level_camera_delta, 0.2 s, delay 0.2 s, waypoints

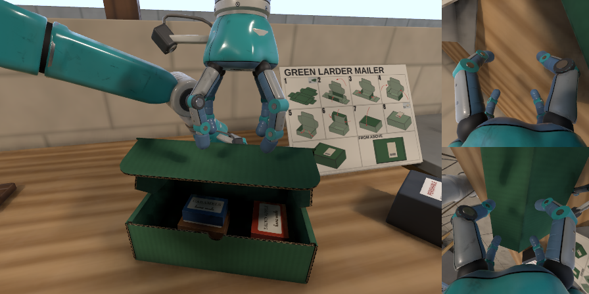R 19 99 252, -3 99 -13, 76 11 64, 85, tips 0 -49 123, 49 0 123, 0 49 123, -49 0 123. L 12 258 478, 39 84 38, 7 39 -92, 90, tips 0 52 123, 51 0 123, 0 -51 123, -52 0 123. Base. Head 7 25. Camera 1075, 0 42 91, 100 0 0

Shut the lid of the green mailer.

R490540505514507498501t500499501i500500501m500500501r500500500 L501501500500500500501t500501500i499500501m500500500r500500500 B500500499 E500501
